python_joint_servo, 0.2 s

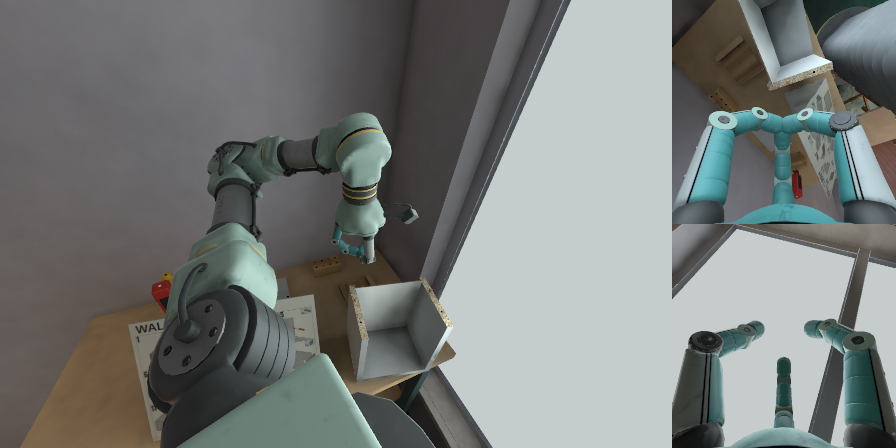R joints 16 41 -53 128 46 -136 50, 399 -300 892, 50 -43 -75, 61 79 -5, 50, tips 0 -33 147, 29 17 147, -28 16 147. L joints 110 77 -83 137 -117 129 -89, 307 344 1204, 7 0 -100, -26 -97 -2, 0, tips 0 5 130, 6 -5 131, -5 -5 130. Torso joints 494. Base. Head 57 36. Camera 72 74 1546, 44 68 -59, 84 -55 0
right.servo_j([0.274, 0.716, -0.923, 2.233, 0.804, -2.374, 0.875])
right.gripper.move(0.050)
right.move_thumb(0.000, -0.033, 0.147)
right.move_index(0.029, 0.017, 0.147)
right.move_middle(-0.028, 0.016, 0.147)
left.servo_j([1.919, 1.351, -1.444, 2.393, -2.045, 2.252, -1.557])
left.gripper.move(0.000)
left.move_thumb(0.000, 0.005, 0.130)
left.move_index(0.006, -0.005, 0.131)
left.move_middle(-0.005, -0.005, 0.130)
torso.move(0.494)
base.move(0.000, 0.000, 0.000)
head.move(0.994, 0.626)

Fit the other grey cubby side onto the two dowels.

right.servo_j([0.273, 0.717, -0.926, 2.230, 0.796, -2.365, 0.871])
right.move_index(0.030, 0.017, 0.147)
right.move_middle(-0.029, 0.017, 0.147)
left.servo_j([1.908, 1.353, -1.439, 2.395, -2.048, 2.250, -1.557])
left.gripper.move(0.012)
left.move_thumb(0.000, -0.009, 0.118)
left.move_index(-0.013, 0.005, 0.111)
left.move_middle(0.013, 0.005, 0.110)
torso.move(0.497)
head.move(0.992, 0.626)
